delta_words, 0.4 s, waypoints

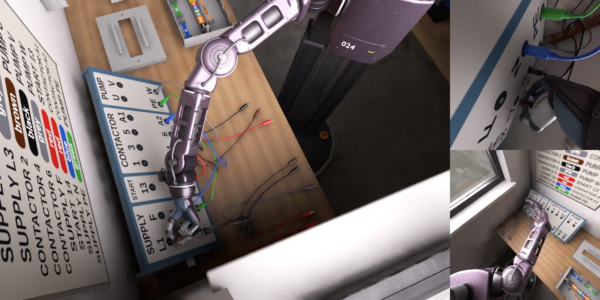R -97 790 41, -46 0 -89, 71 60 -37, 0, tips 11 34 90, 15 53 93, 5 38 53, -9 36 47, -18 35 43. Base. Camera 958, 4 94 34, 100 -4 0

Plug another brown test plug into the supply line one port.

R right 1 tipaway 0t503494500i500498498m500499507r500498506l500498506 B500500500
